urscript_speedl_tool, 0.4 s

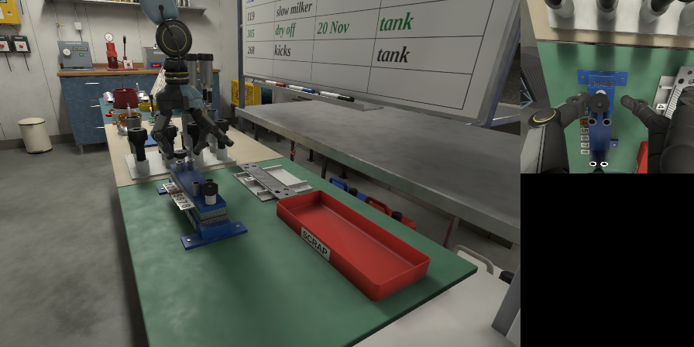R -206 261 764, 0 100 0, 88 0 48, 51, tips 0 -40 176, 30 123 159, 0 34 178, -30 123 158. Base. Camera 380, 1 40 92, 100 -1 0

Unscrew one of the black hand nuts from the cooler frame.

speedl(in_tool([-0.035, 0.096, -0.001, 0.00, 0.00, 0.00]), a=5)
rq_move(171)
set_thumb([0.000, 0.004, 0.001])
set_index([0.000, 0.000, 0.000])
set_middle([0.000, 0.000, 0.000])
set_ring([0.000, 0.000, 0.000])
set_base([-0.001, 0.000, -0.004])
